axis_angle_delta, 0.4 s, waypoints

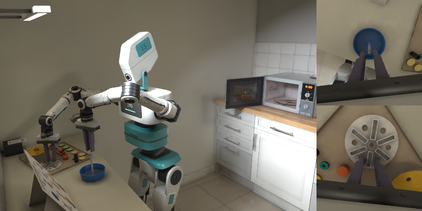R 516 -359 24, 0 0 -100, 73 -69 0, 28. L 411 -28 172, 0 0 -100, 35 -94 0, 22. Base. Camera 1006 1203 778, -64 -72 -27, -74 67 -3

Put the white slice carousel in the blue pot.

right gripper: 2.3
left position: 0.0 0.0 0.0; rotation: -0.68 0.70 -0.22 0.1
base: 0.0 0.0 0.0
